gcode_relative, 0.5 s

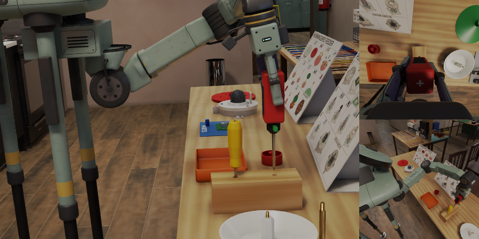R 633 -345 1051, 17 0 -98, 3 -100 1, 41. Base. Camera 491 -1420 1291, -5 96 -26, 100 4 -6

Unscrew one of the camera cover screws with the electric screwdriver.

G91 G1 X0.2 Y127.9 Z12.4 A-0.2 B-0.2 C10.2 S30.0
